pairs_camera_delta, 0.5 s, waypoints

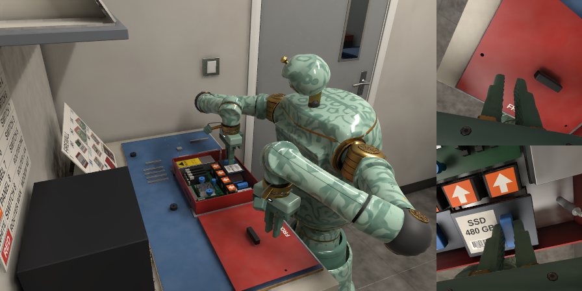R 43 55 1249, -1 88 47, -34 -45 83, 13. L 139 215 834, 0 89 46, -66 -35 67, 14. Base. Camera 703, 1 -89 -46

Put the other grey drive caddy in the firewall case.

R: position x=+2 y=+15 z=+6 rotation rx=-0.3 ry=-0.2 rz=-0.3 grip=-13 | L: position x=+0 y=+0 z=+0 rotation rx=+0.2 ry=-0.1 rz=+0.2 | base forward=+0 left=+0 turn_left=+0.0
